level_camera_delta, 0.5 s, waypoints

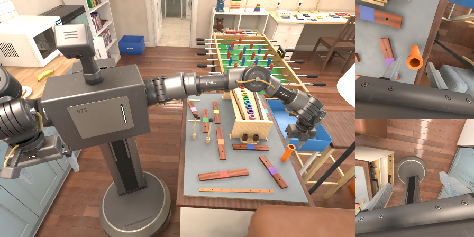R -357 485 306, 0 100 0, -95 0 -33, 110. L 561 733 614, 0 100 0, 100 0 -6, 56. Base. Camera 866, 0 67 74, 100 0 0

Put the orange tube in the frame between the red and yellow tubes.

R500500500 L500509500500500500475 B500500500
